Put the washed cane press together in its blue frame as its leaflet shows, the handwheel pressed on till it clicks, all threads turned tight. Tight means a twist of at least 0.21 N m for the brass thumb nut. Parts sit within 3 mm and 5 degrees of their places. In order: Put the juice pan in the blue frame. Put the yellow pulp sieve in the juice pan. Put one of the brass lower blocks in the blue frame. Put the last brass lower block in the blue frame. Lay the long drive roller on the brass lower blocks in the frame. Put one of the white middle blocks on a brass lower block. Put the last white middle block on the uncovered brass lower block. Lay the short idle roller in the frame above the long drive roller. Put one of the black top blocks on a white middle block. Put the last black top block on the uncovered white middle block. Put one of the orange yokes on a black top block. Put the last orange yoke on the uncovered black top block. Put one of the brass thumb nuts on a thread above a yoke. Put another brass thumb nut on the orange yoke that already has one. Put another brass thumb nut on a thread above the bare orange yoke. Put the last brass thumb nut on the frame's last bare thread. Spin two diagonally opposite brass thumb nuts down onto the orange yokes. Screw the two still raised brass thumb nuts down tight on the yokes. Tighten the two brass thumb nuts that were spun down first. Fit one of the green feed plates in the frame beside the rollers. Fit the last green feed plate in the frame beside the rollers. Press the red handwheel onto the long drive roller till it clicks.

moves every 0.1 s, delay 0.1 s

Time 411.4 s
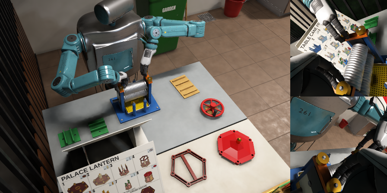C550 R467749480500600500559500581026t515524625i522566625m504564625e395735469 L500749511500600500531500595025t515473624i521431625m504435626e574714562

R500500499500528500500t500505499i499498499m500500499 L499500500500528500500t501485496m501505498
R500500499500540500500t501515497i499492498m500497498 L500500500500540500500t500483495i500511497m501506498e505514507
R499500500500547500500t502524493i499486496m500495497 L500500500500547500500
R500500501500549500500t503525491i499484495m500493497 L500500499500549500500t497482494i500511497m500506497
R501499501500549500500t506525492i499484495m500492497 L500500499500549500500t495480493i500513496m500507497
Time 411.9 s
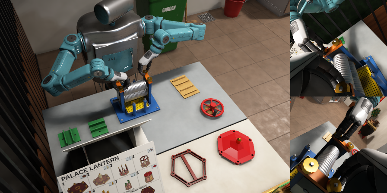C550 R467749480499600500596501529020t511528624i521564625m504563624e383734470 L500749511500600501582500557020t520471624i521434625m504436625e576721564

R501499500500549499500t508524492i499484495 L500500500500550500500t494477492i500515496
R500499500500549499500t510525492 L500500501500550500500
R500499500501548499500 L499500502500549500500i500516495e478505465
R501499500501543499500 L499500501500544500500t494479492
R501499500500535500500 L499500502500536499500
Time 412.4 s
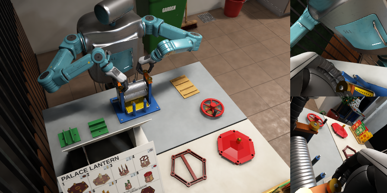C550 R467749480500600500584500445020t509528624i521563625m504562624e380727470 L500749510499600500597501474018t520470624i522434625m503438624e569727550

R501499501500522500500t512526491i499486495 L499500502500522499500
L499500502500510499500t491479492
Rt515526491
R500499501500501500500
hold
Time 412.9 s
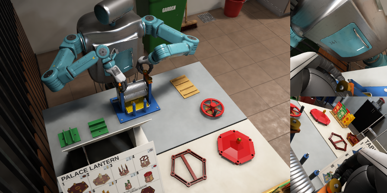C550 R467749479500600500567500426019t509528624i522562625m504562625e386724470 L500749510499600500587501450018t521470624i522434625m503439624e563728543

Rt516526491 Lt489479492
R501499501t514523493i498488496m501493498
R501499501500494501500t506510498i499495498m500497499
R501499501500486501500t499500500i500501500m500501500 Lt488479492
R501500501501473500500t499499500
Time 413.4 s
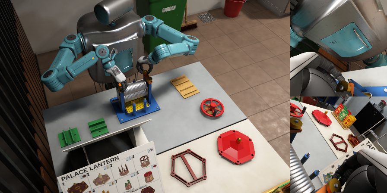C550 R467749479500600499571500430021t510527624i521564625m504562625e386724470 L500749510499600500587501450018t520470624i522434625m503439624e563728543

R500500501501460500500t499499500i500501500m500502500e477512504
R499500500501454500500t500499499i500502500m500503500
R500500500500453500500t500496499i500504500m500506500
R500500500500452500500t503495500i500507500m500507500
R500500500500452499500t506500500i499500500m500499500 Lt490478491m502505498
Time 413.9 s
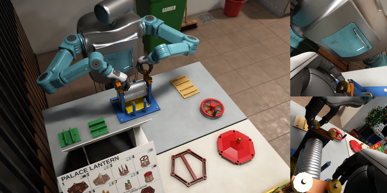C550 R467749480499600500600501497029t509523623i522567625m504567625e378730471 L500749510499600500587501450019t518470624i522434625m503438624e563728543

R499500500500458499500t506500501i499496501
R499500500500466500500i500496500
R500500500500481500500t501500500i500495500m500496500
R500500500500496500500i500498499m500496500
R499500501499505500500i500499500m500496500
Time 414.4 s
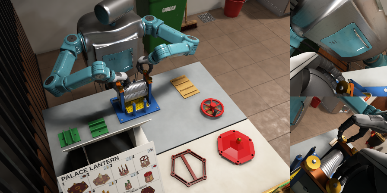C550 R467749480500600501585499552028t515523624i521566626m504564625e385734470 L500749510499600500587501450019t516471624i522434625m503438624e563728543

R499500501499507501500m500496500
R499499500500511500500t500501500i500499500m501500500
R500500500500517500500t500508499i500494498m501498499
R499500500500527500500t501517496i499489496m501496497
R500500500500536500500t502525492i499483494m500492496
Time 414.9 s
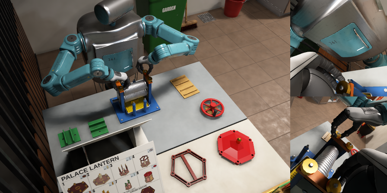C550 R467749480500600500595500531023t515525624i521564625m504562625e382734470 L500749510499600500587501450019t516471624i522434625m503438624e563728543

R500499500500542500500t503523493i499485495
R500499500500543500500t506523493i499485495m500491497e494484501
R500499500500544500500t509523493
R499499499500544499500t511523493
R500499500500540499500t512523493
